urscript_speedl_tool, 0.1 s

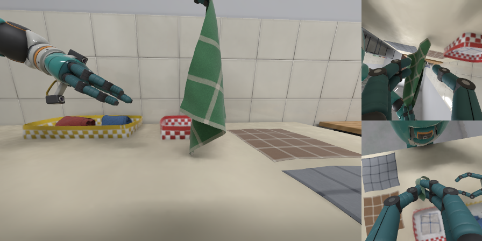R 54 -186 265, -7 88 -47, -100 -3 8, 0, tips 0 -5 145, 12 4 146, -12 4 147. L -136 5 276, 88 47 -4, -4 16 99, 42, tips 0 30 146, 12 -29 147, -12 -29 147. Base. Head -3 12. Camera 934, 0 21 98, 100 0 0

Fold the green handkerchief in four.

speedl(in_tool([0.006, 0.012, 0.006, -0.20, 0.18, 0.44]), a=5) # right
rq_move(255) # right
set_thumb([0.000, 0.000, 0.000]) # right
set_index([0.000, 0.000, 0.000]) # right
set_middle([0.000, 0.000, 0.000]) # right
speedl(in_tool([0.000, 0.000, 0.000, 0.00, 0.00, 0.00]), a=5) # left
rq_move(170) # left
set_thumb([0.000, 0.000, 0.000]) # left
set_index([0.000, 0.000, 0.000]) # left
set_middle([0.000, 0.000, 0.000]) # left
set_base([0.000, 0.000, 0.00])
set_head([0.00, 0.00])
